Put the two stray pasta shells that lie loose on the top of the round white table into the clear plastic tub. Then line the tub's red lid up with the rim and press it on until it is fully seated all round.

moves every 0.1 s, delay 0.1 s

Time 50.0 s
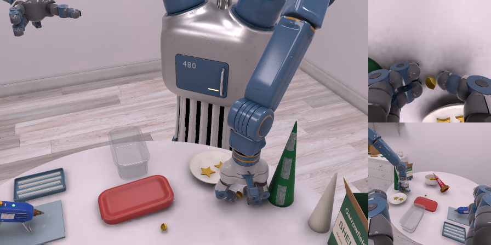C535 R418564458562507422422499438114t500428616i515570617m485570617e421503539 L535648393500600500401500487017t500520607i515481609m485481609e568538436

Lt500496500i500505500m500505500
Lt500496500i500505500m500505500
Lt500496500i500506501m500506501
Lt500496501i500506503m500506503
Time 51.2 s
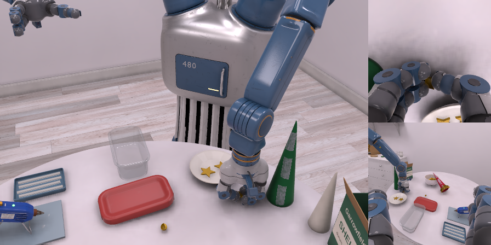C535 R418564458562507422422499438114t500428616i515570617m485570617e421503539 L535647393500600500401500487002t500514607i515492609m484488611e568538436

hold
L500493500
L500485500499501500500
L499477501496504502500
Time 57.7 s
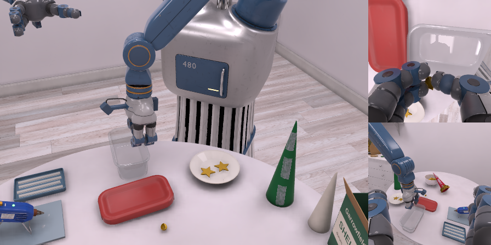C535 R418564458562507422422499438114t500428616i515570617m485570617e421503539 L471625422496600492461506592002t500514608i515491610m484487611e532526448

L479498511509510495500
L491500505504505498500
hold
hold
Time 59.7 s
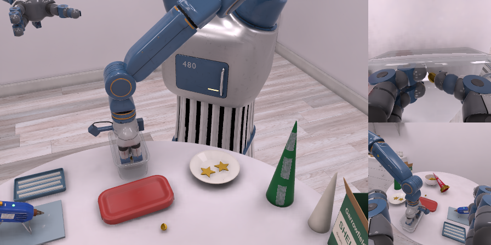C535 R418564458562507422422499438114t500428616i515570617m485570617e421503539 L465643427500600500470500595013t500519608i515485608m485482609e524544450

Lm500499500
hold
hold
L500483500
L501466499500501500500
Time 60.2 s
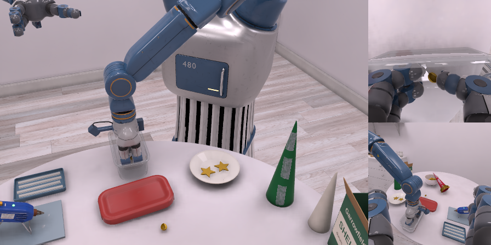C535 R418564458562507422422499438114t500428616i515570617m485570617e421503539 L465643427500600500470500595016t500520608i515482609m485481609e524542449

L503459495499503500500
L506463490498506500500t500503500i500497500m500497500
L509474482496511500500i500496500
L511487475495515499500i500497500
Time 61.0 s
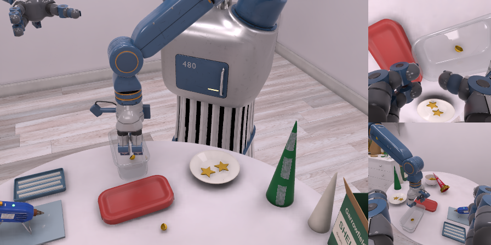C535 R418564458562507422422499438114t500428616i515570617m485570617e421503539 L472625411500599490502510599022t500523608i515478609m485478609e534533445

L514504471494517498500
L514504471494517498500e506505496
L514504471494516497500
L513503472494516497500
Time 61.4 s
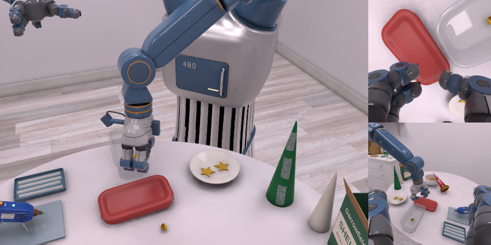C535 R418564458562507422422499438114t500428616i515570617m485570617e421503539 L479627398499598481528519594023t500523608i515478609m485478609e537536443

L513503472494517497500
L514503471494516496500
L514504471494516496500
L514504472494516495500
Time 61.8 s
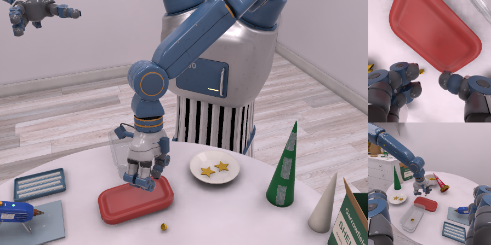C535 R418564458562507422422499438114t500428616i515570617m485570617e421503539 L485629385499596473551524582023t500523608i515478609m485478609e540541441

L514505472494516495500
L513508473494516495500
L510516478495513496500
L507520485496510497500
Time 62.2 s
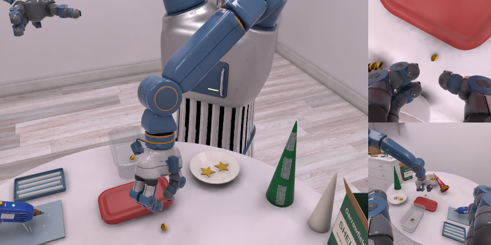C535 R418564458562507422422499438114t500428616i515570617m485570617e421503539 L491632373498594465571526565023t500523608i515478609m485478609e541549441

L504514493497506498500
hold
hold
L500499500
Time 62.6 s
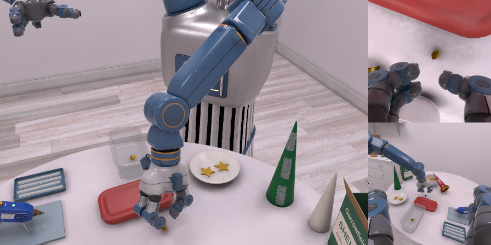C535 R418564458562507422422499438114t500428616i515570617m485570617e421503539 L492637370498593462577526559023t500523608i515478609m485478609e541552441

hold
hold
L500510502501498500500
L500520502501497501500
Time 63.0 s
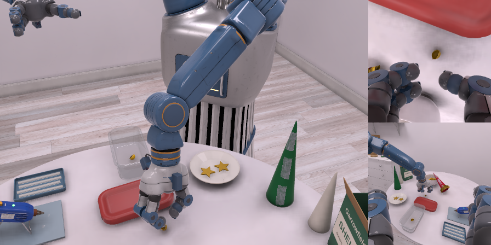C535 R418564458562507422422499438114t500428616i515570617m485570617e421503539 L492639370498593463576525560023t500523608i515478609m485478609e540554442

L499521502500497501500
L500515501500497501500
L500507501
hold
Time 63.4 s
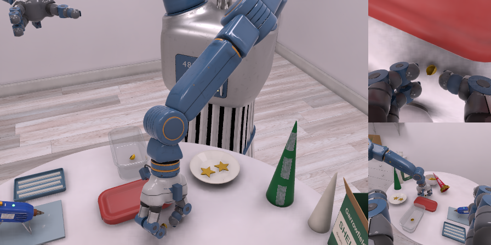C535 R418564458562507422422499438114t500428616i515570617m485570617e421503539 L492646371498593463573526563023t500523608i515478609m485478609e538561443

hold
L500500500t500495500i500505500m500505500
L500501500
Lt500495500i500505500m500505500
Lt500495500i500505500m500505500
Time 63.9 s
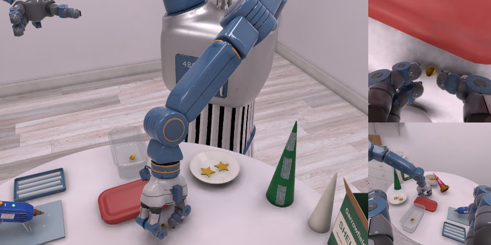C535 R418564458562507422422499438114t500428616i515570617m485570617e421503539 L492646371498593463573526563015t500519608i515482609m485482610e538561444

Lt500495500i500505500m500505500
Lt500495500i500506501m500506501
Lt500495500i500507502m500507502
Lt500495500i500507501m500507501
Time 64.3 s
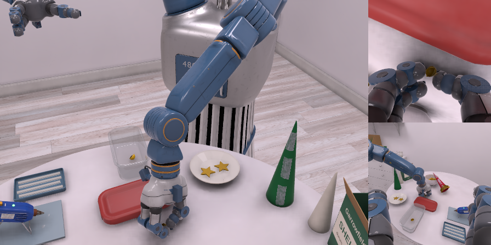C535 R418564458562507422422499438114t500428616i515570617m485570617e421503539 L492646371498593463573526563004t500514608i515488611m485487611e538561444

Lt500495500i500506500m500506500
Lt500499499i500501499m500501499
Lt500499498i500502497m500500498
Lt500500498
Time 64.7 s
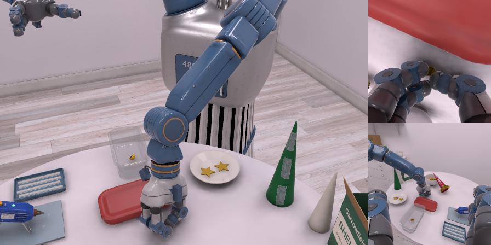C535 R418564458562507422422499438114t500428616i515570617m485570617e421503539 L492646371498593463573526563000t500511608i516489612m485491611e538561444

Lt500498499i499504498m500502500
L500500500
hold
L500501501
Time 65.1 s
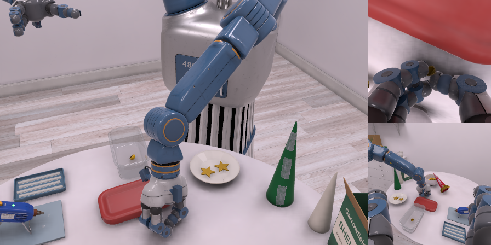C535 R418564458562507422422499438114t500428616i515570617m485570617e421503539 L492646371498593463573526563000t500511608i516490612m485493611e538561444

hold
hold
L500501500
hold
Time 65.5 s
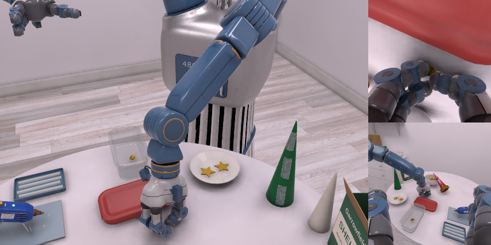C535 R418564458562507422422499438114t500428616i515570617m485570617e421503539 L492646371498593463573526563000t500511608i516490612m485493611e538561444

hold
L500494500
L500486500500500501500
L500477501499496503500
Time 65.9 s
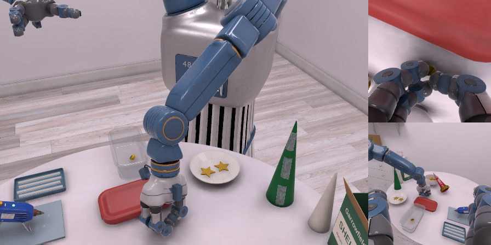C535 R418564458562507422422499438114t500428616i515570617m485570617e421503539 L491643371498593463573527563000t500511608i516490612m485493611e539558443

L499472504498493506500
Re500500500 L496472510498490509500t500499499i498505497e512459494
L493475517499487511500e508460497
L489482524500486512500e503464501
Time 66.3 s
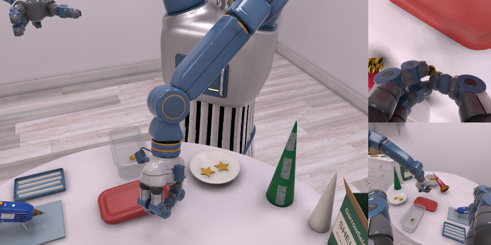C535 R418564458562507422422499438114t500428616i515570617m485570617e421503539 L490632375492591460559537572000t500511608i516490612m485493611e544542440

L487489528501486512500
L486493531502486511500
L485495532504485510500
L485496532506485508500
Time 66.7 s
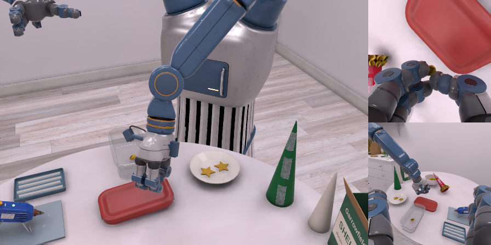C535 R418564458562507422422499438114t500428616i515570617m485570617e421503539 L483628388485590460535543583000t500511608i516490612m485493611e542530442

L485496531507485507500
L485497531508485506500
L486497530510485504500
L486496529511485502500
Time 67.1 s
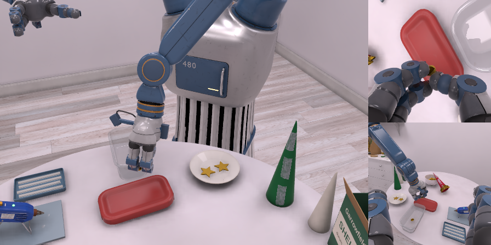C535 R418564458562507422422499438114t500428616i515570617m485570617e421503539 L477627401486594468511534593000t500511608i516490612m485493611e538526445

L487496528511486501500
L487497527511486499500
L487497526512487498500
L487497525512487498500
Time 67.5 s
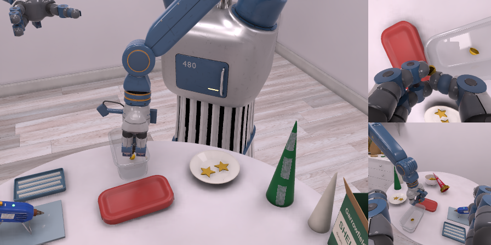C535 R418564458562507422422499438114t500428616i515570617m485570617e421503539 L471626413492598482490517598000t500511608i516490612m485493611e535528446

L488497524512487497500
L489497525512487495500
L489497523511488495500
L493498514506493497500
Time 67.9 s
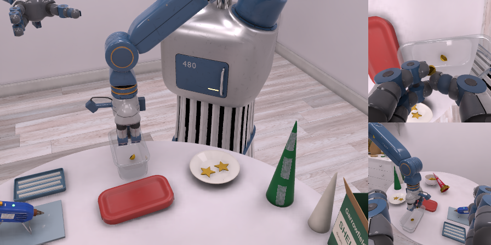C535 R418564458562507422422499438114t500428616i515570617m485570617e421503539 L465624424499600499472501596000t500511608i516490612m485493611e529532448

L498500504502498499500
hold
hold
L502514498
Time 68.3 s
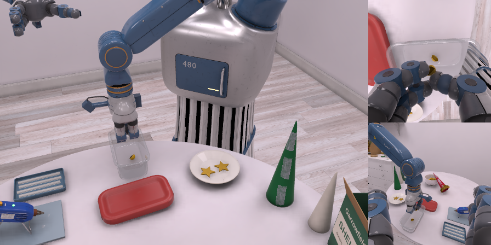C535 R418564458562507422422499438114t500428616i515570617m485570617e421503539 L465624425500600501470500595000t500511608i516490612m485493611e528533448

L503529496499500501500
L503534497e493520501
L501531499e494520502
L499526500e495520502
